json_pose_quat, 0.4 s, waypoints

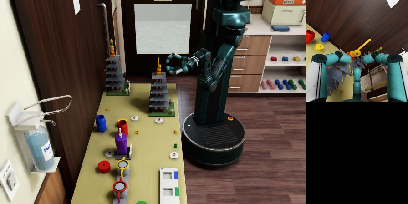R 257 -504 1031, -24 -97 -9, -94 21 26, 32, tips 0 -25 137, 21 12 136, -21 12 136. Base. Camera 1679 -915 1808, -80 19 -57, 23 97 -1
{"arm": {"position": [0.257, -0.504, 1.031], "rotation": [0.582, 0.527, -0.515, 0.344], "gripper": 0.032, "thumb": [0.000, -0.025, 0.137], "index": [0.021, 0.012, 0.136], "middle": [-0.021, 0.012, 0.136]}, "base": [0.000, 0.000, 0.000]}

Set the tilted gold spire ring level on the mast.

{"arm": {"position": [0.249, -0.547, 1.031], "rotation": [0.589, 0.524, -0.504, 0.354], "gripper": 0.033, "thumb": [0.000, -0.025, 0.136], "index": [0.022, 0.012, 0.135]}}
